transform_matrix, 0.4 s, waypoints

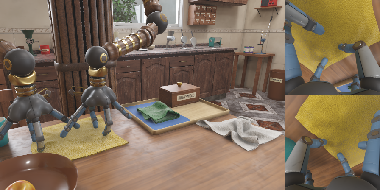R 455 -331 20, -1 2 -100, 99 16 0, 57, tips 0 -38 178, 145 0 159, 0 39 178, -144 0 159. L 455 -104 19, 1 -3 -100, -99 -16 0, 58, tips 0 39 178, 145 0 158, 0 -38 178, -143 0 160. Base. Camera 1167 -307 389, -83 47 -30, 49 87 0
right matrix: -0.165 0.986 -0.006 0.455 0.986 0.165 0.023 -0.331 0.024 -0.002 -1.000 0.020; gripper: 0.057; thumb: 0.000 -0.038 0.178; index: 0.145 0.000 0.159; middle: 0.000 0.039 0.178; ring: -0.144 0.000 0.159
left matrix: 0.163 -0.987 0.006 0.455 -0.986 -0.163 -0.026 -0.104 0.027 -0.002 -1.000 0.019; gripper: 0.058; thumb: 0.000 0.039 0.178; index: 0.145 0.000 0.158; middle: 0.000 -0.038 0.178; ring: -0.143 0.000 0.160
base: 0.000 0.000 0.000

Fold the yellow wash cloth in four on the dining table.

right matrix: -0.165 0.986 -0.004 0.455 0.986 0.165 0.024 -0.332 0.024 0.000 -1.000 0.017; gripper: 0.040; thumb: 0.000 -0.031 0.177; index: 0.132 0.000 0.169; middle: 0.000 0.029 0.176; ring: -0.132 0.000 0.169
left matrix: 0.163 -0.987 0.007 0.455 -0.986 -0.163 -0.025 -0.104 0.026 -0.002 -1.000 0.016; gripper: 0.041; thumb: 0.000 0.032 0.176; index: 0.131 0.000 0.168; middle: 0.000 -0.029 0.175; ring: -0.131 0.000 0.169
